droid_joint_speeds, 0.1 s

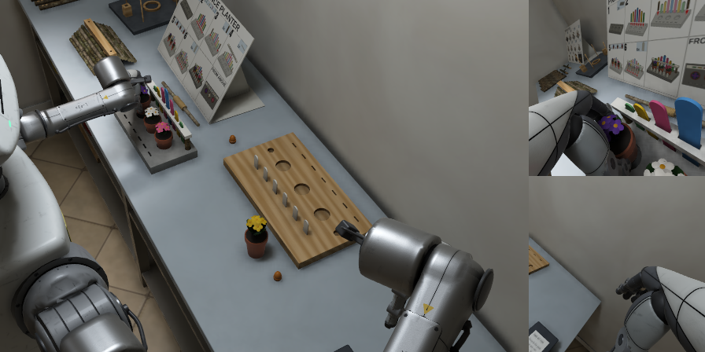R joints -1 101 23 105 -85 73 -160, 496 -458 515, 0 0 -100, 100 0 0, 104, tips 9 -10 133, 25 112 135, 7 113 135, -11 113 131. L joints 11 44 -8 79 14 -62 71, 607 637 71, 15 -7 -99, -53 -85 -2, 37, tips 14 -23 133, 26 -77 135, 6 -75 135, -11 -47 61. Torso joints 893. Base. Camera -15 -723 1327, 43 53 -73, 79 -61 2

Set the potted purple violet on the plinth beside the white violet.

[0.00, 0.00, 0.00, 0.00, 0.00, 0.00, 0.00, 0.00, 0.000, 0.000, 0.000, 0.000, 0.000, 0.000, 0.000, 0.000, 0.000, 0.000, 0.000, 0.000, -0.03, -0.03, 0.04, -0.04, 0.05, 0.12, 0.00, 0.78, 0.000, 0.000, 0.000, 0.000, 0.000, 0.000, 0.000, 0.000, 0.000, 0.000, 0.000, 0.000, 0.000, 0.000, 0.000, 0.00]
